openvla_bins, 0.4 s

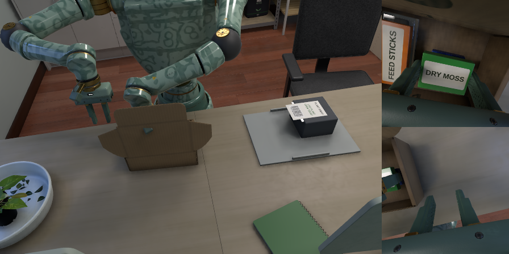R -295 -26 938, 9 81 58, -99 10 1, 34. L -135 54 963, 8 75 66, -100 9 2, 74. Base. Camera 1510, -8 -70 -71

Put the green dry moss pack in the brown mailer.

128 128 128 128 128 128 80 129 137 136 128 128 128 162 128 128 128
